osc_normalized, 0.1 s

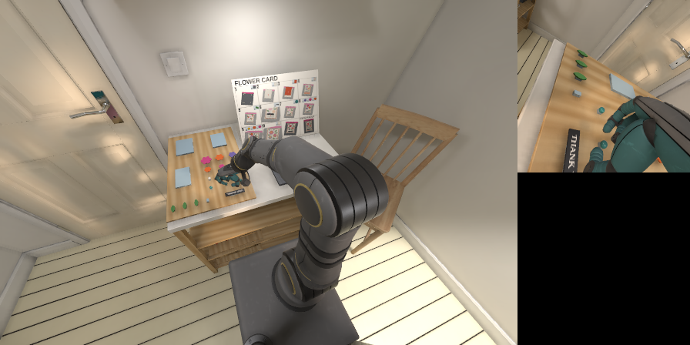R 411 125 49, -3 -1 -100, 54 84 -2, 13, tips 14 21 91, 14 58 91, 5 36 62. Base. Head -18 50. Camera 13 135 579, 61 -20 -77, -31 -95 0

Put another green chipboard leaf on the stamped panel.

[-0.009, 0.085, -0.001, 0.002, -0.008, 0.115, 0.67, 0.000, 0.000, 0.000, 0.000, 0.000, 0.000, 0.000, 0.000, 0.000, 0.000, 0.000, 0.000, 0.000, 0.000]
